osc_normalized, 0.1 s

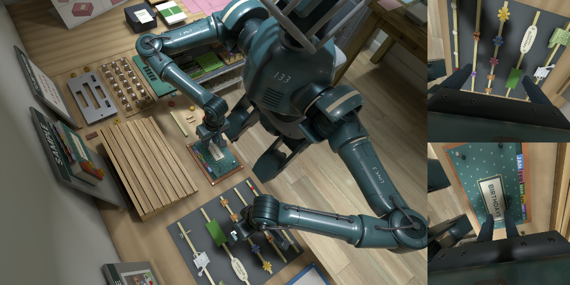R 276 -15 47, 0 0 -100, 100 -2 0, 23. L 369 322 111, 0 0 -100, 100 -1 0, 110. Base. Camera 609 367 936, -33 -37 -87, -83 55 9

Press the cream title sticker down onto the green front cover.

[0.000, 0.000, 0.000, 0.000, 0.000, 0.000, 0.58, 0.000, 0.000, 0.000, 0.000, 0.000, 0.000, -1.00, 0.000, 0.000, 0.000]
